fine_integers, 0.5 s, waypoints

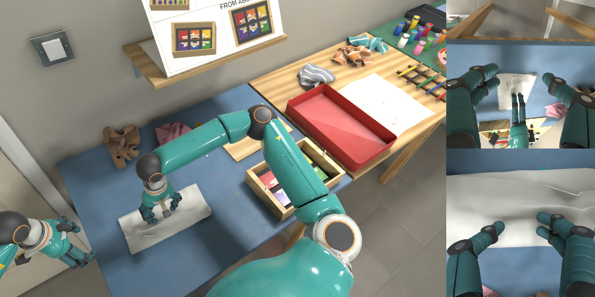R 465 29 27, 0 0 -100, 7 100 0, 46, tips 0 -32 145, 12 31 146, -12 31 146. L 460 250 108, 12 -31 -94, 99 2 12, 63, tips 0 41 146, 12 -40 147, -12 -39 147. Base. Camera 33 137 862, 50 -38 -78, -56 -82 3
46481,2898,2683,-1080,-31361,13,4585,0,-3224,14548,1152,3067,14648,-1151,3074,14635,45995,25018,10827,20033,19956,-1901,6346,0,4104,14568,1151,-4011,14651,-1152,-3894,14661,0,0,0

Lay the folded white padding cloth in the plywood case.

46498,2880,1830,-1086,-31446,45,4572,0,-3235,14545,1152,3105,14640,-1152,3086,14629,45994,25010,10823,20059,19980,-1888,6400,0,4137,14569,1151,-4068,14628,-1152,-3987,14691,-18,52,7
